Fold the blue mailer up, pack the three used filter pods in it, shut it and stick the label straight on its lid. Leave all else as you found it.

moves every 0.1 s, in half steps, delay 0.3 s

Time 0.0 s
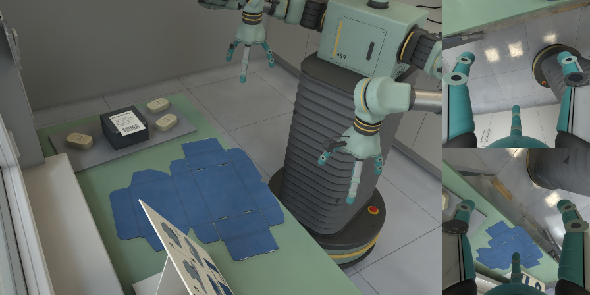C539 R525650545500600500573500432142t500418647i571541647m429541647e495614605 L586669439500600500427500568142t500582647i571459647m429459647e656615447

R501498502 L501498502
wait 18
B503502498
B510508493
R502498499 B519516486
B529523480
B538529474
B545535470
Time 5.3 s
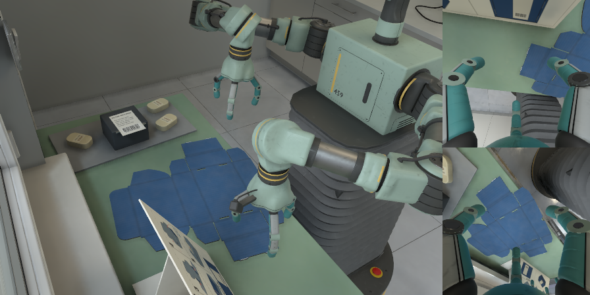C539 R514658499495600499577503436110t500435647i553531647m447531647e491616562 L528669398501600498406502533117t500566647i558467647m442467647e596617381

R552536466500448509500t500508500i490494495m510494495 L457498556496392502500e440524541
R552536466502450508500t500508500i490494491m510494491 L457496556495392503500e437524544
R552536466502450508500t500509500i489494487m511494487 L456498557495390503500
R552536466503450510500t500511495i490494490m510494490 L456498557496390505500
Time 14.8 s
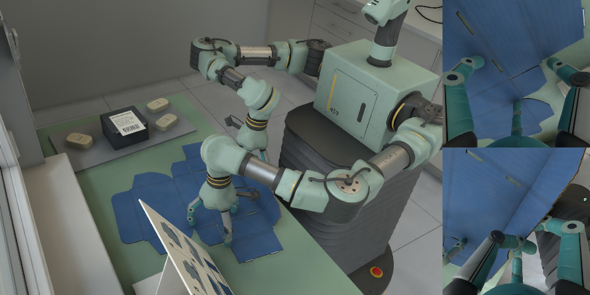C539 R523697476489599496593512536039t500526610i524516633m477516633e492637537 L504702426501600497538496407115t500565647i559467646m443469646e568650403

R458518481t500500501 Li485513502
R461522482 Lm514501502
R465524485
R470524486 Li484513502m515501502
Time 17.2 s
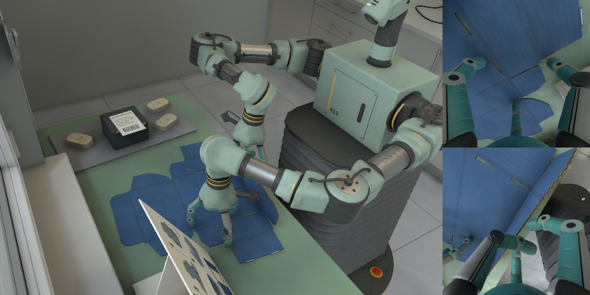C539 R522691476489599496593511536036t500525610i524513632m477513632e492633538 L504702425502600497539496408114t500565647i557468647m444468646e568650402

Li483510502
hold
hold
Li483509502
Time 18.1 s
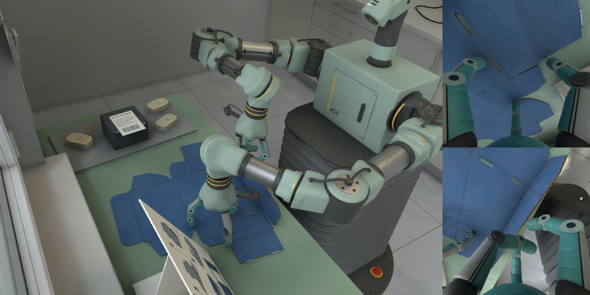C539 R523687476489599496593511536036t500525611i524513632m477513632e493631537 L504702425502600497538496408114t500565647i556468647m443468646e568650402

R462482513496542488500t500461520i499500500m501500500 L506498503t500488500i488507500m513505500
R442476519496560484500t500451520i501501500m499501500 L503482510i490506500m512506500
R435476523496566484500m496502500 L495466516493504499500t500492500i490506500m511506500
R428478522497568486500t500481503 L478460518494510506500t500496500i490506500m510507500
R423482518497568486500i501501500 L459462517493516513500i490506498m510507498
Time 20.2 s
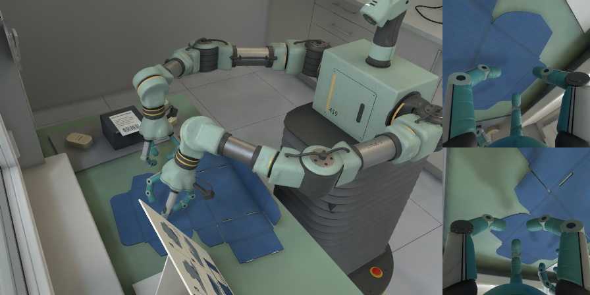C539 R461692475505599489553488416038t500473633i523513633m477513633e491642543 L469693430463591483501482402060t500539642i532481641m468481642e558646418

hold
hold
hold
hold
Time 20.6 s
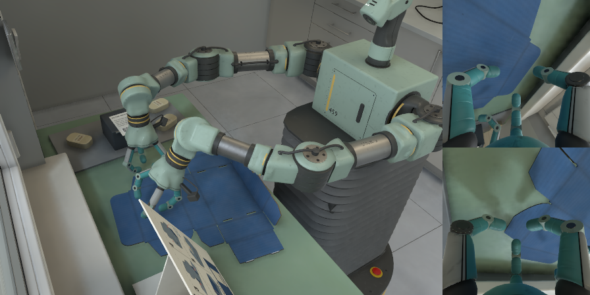C539 R450699474506599487536486408038t500473633i523513633m477513633e491645537 L458692430452585481492474404063t500540642i534480642m466480642e555647423

hold
hold
R504496500
R507494501
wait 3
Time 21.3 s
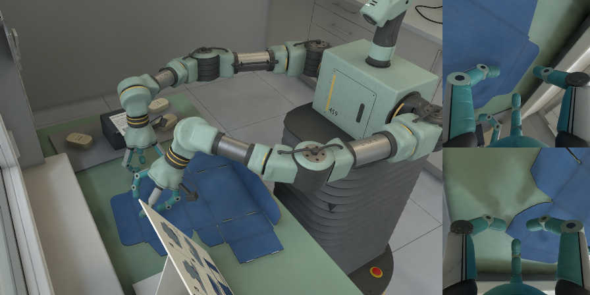C539 R449699474505599487536486408038t500473633i523513633m477513633e492645536 L458692431451585480492473404063t500540642i534480642m466480642e555647423

hold
R503506496 L505514493501496502500
R502516495500498500500 L507530487501494502500e498514501
R500526491 L507542487e500520500
R501528488500496500500 L504540491500496500500e499520507
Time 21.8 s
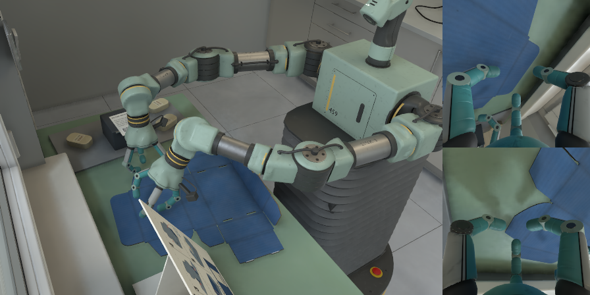C539 R450699474505599487536486408038t500473633i523513633m477513633e491645537 L458692431451585480492473404063t500540642i534480642m466480642e555647423

R502530490 L505538497e497520508
R502528490501496502500 L504534500e498524510
R504520486 Le497518508
R506510481 L504518498i503498502
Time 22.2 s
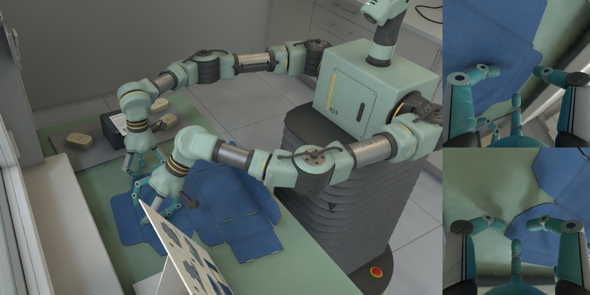C539 R449703473506599487537486408038t500473633i523513633m477513633e492647535 L458698429451585479495473404063t500540642i534480642m466480642e556649422

R508504477 Li506496503
R511502478500500500500 Li508495504
R509502482 Li509494504
Li510493504
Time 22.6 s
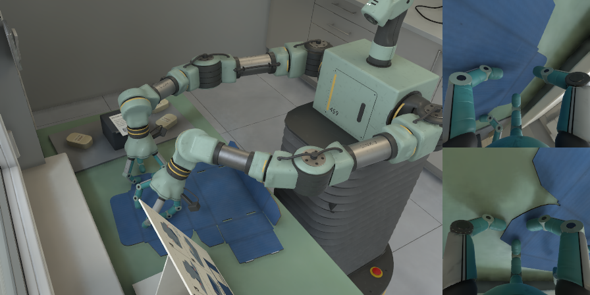C539 R449706471505599487538486409038t500473632i523513633m477513633e493649532 L459700429451585479495474404059t500540642i529484639m466480642e555651423

Li511492505
Rt500503500 Li512492505
Li513491505
Rt500504500 Li514490505
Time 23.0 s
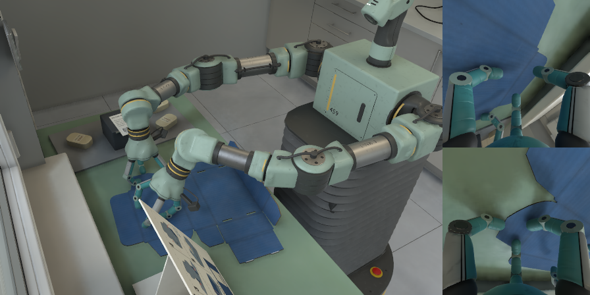C539 R450706469505599488538487408039t500471633i523513633m477513633e493649530 L459700429452585479494474404059t500540642i529484639m466480642e555650423

R504502495497498499500t500505500 Li515490505
R504496498488498495500 Li516489505
R503490501479498491500t500506500 Li517489505
R503484501470500486500 Li518488505
R503478501462500484500t500506499 Li519488504
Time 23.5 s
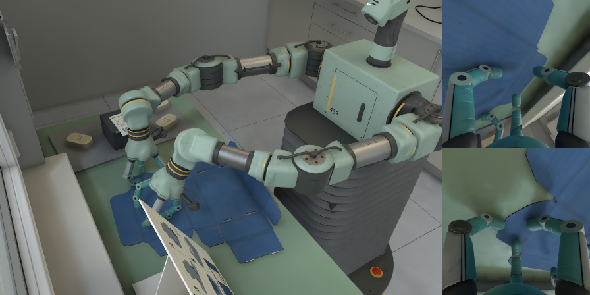C539 R450706469505599488538487408039t500471633i523513633m477513633e493649529 L459700429452585479494474404060t500540642i530483640m466480642e555650423

R503474501457500482500t500506498 Li519487504
R504468498454498481500 Li520487504
R504466495456498480500t500507497 Li520486504
R505464493459500483500t500507496 Li521486504
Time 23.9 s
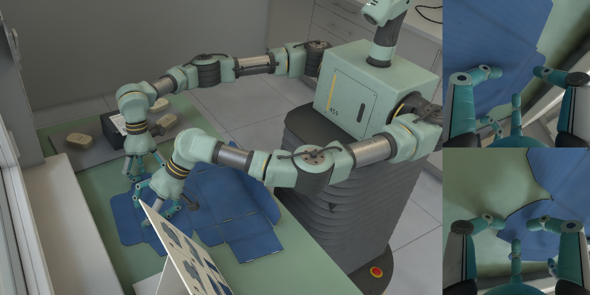C539 R450704469511596473536471412039t500471635i523513633m477513633e492651535 L458699429452585479494474404061t500540642i531482641m466480642e555650423

R508464489463500486500 Li522485504
R509466484468500487500t500507496 Li522485503
R512468480474498489500 Li523485503
R513470477477500490500 Li523484503
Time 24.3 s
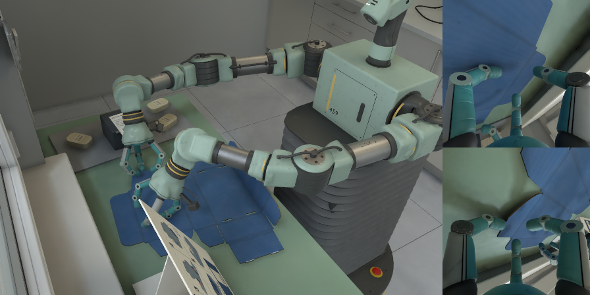C539 R450700469519587455533451419038t500472634i523513633m477513633e491654543 L458699429452585479494473404061t500540642i531482641m466480642e555650423

R511474478483500493500t500498501 Li524484503
R511476478488500495500t500495502
R511480478t500495502 Li526485502
R514486475
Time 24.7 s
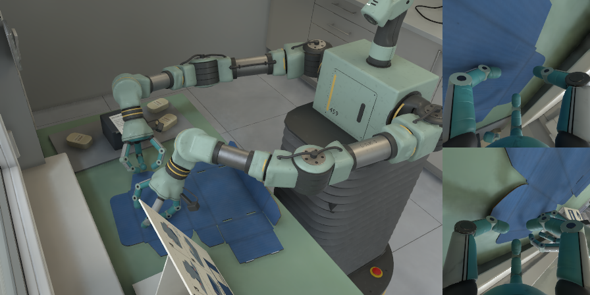C539 R452694466525577442530436429034t500479630i523513633m477513633e491656545 L458699428452585479495474404061t500540642i531481642m466480642e555650423

R512494476501500502500 Li526484502
R513504477506500503500t500499501 Li527484502
R509514484514500506500
R506524490523500508500 Li527483501
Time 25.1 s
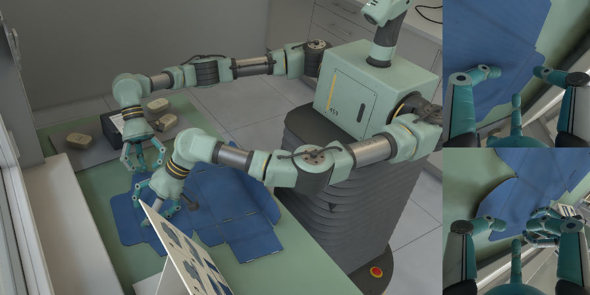C539 R453692463526575439529433431037t500474632i523513633m477513633e491656544 L458699429452585479495473404062t500540642i532481642m466480642e555650423

R502530499529500512500 Li528483501
R497534508533500514500
R498538513536500517500 Li528483501
R496538514539500518500 Li529483501
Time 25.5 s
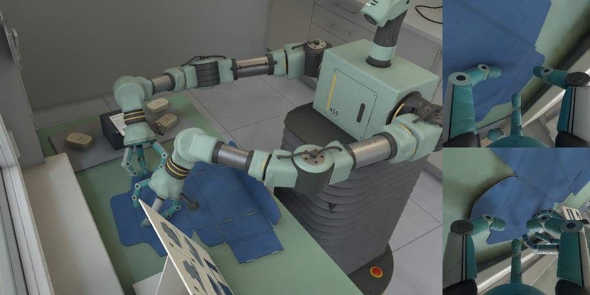C539 R454694460524580445531440426038t500473633i523513633m477513633e491656541 L458699429451585479495473404062t500540642i533481642m466480642e555650423

R498532513535500515500
R498526510532500513500
R499514507 Li529482501
hold
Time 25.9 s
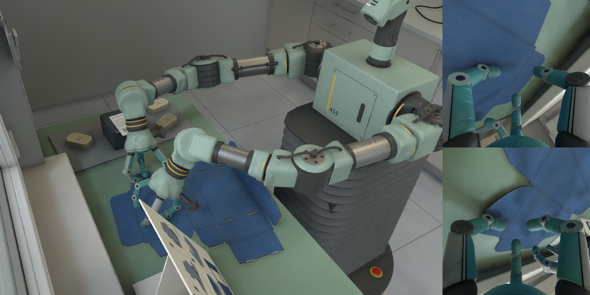C539 R453701463517591461535457417038t500473633i523513633m477513633e492653537 L458699429451585479495473404062t500540642i533481642m466480642e555650423

Li530482500
hold
hold
Li530482500
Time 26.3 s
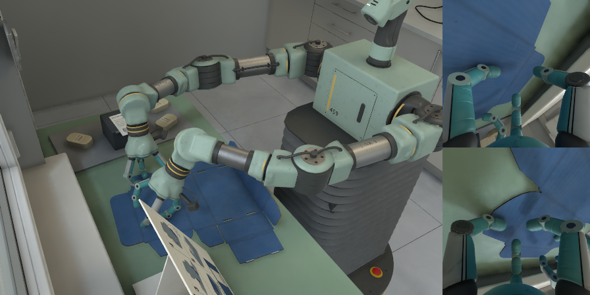C539 R452703464512595471537468413037t500473633i523513633m477513633e492651533 L458699429451585479495473404062t500540642i533481642m466480642e555650423

R502500499
Li531482500
hold
R502500499
Rt500500499
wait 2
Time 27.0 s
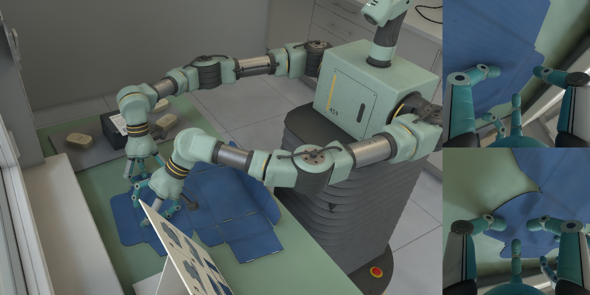C539 R452703464512595471537469412037t500473633i523513633m477513633e492651533 L458699428451585479495473404063t500540642i534480642m466480642e555650423

R498498513509500504500
R492498524518500509500t500499501
R487500536523500510500
R486504537521500509500
R490512532518500509500
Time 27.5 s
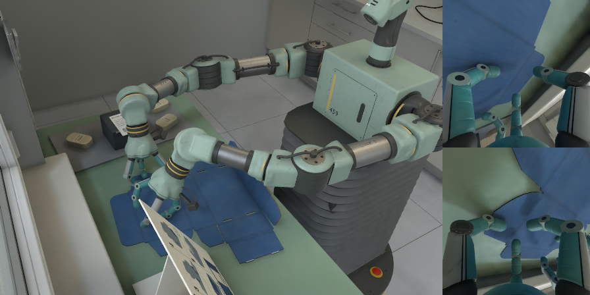C539 R452704465512596473537471412037t500473632i523513633m477513633e492651533 L458699429451585479495473404063t500540642i534481642m466480642e555650423

R493516522514500506500
R500514504 Li532481500
R505508493505500502500
R509504484
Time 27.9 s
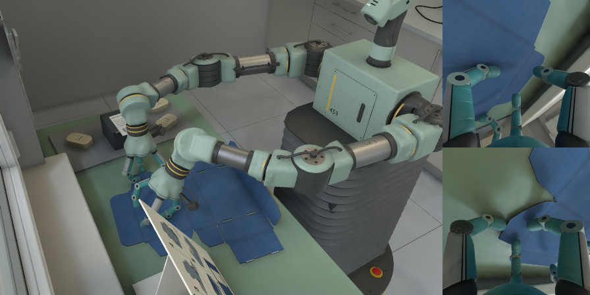C539 R450705470507598483538481409038t500473633i523513633m477513633e492649533 L458699428451585479495473404063t500540642i534480642m466480642e555650423

R512504480t500500501 Li532481499
hold
R507502487
R507502492500500500500t500501501
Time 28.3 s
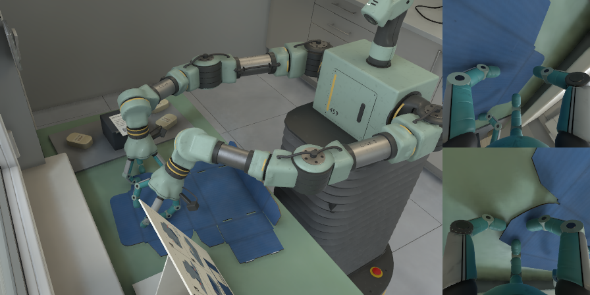C539 R450706470506599487538486409037t500473632i523513632m477513632e493649531 L458699429451585479495473404063t500540642i534481642m466480642e555650423

hold
R506504494
Rt500503500
R506502494496500497500
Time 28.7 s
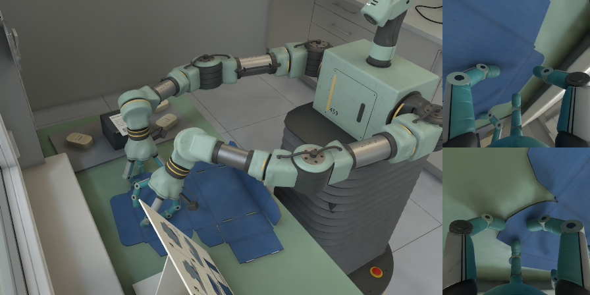C539 R450706469505599487538486409038t500472633i523513632m477513632e493648530 L458699429451585479495473404063t500540642i534481641m466480642e555650423

R506498494488500495500
R504492495478500489500
R505486497467498486500t500504500
R505480497461498482500
R504474498457498482500 Li531481500
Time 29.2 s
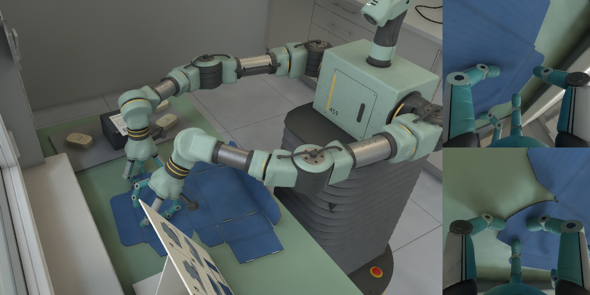C539 R450706469505599487538486409038t500472633i523513632m477513632e493648530 L458699429451585479495473404063t500540642i534480641m466480642e555650423

R505472497459500483500t500505499
R505478497468500487500
R506486494t500505498
Rt500505498
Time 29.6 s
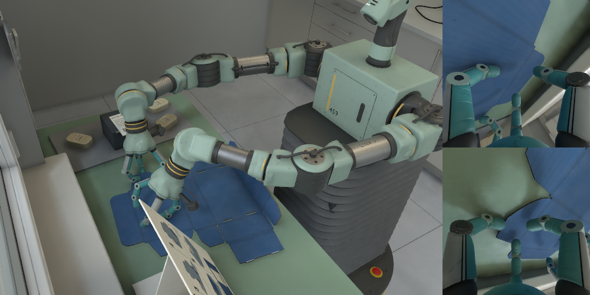C539 R450704469512595472537470412039t500471634i523513632m477513632e492651537 L458699429451585479495473404063t500540642i534480641m466480642e555650423

hold
Li530481500
hold
R506498494497500499500
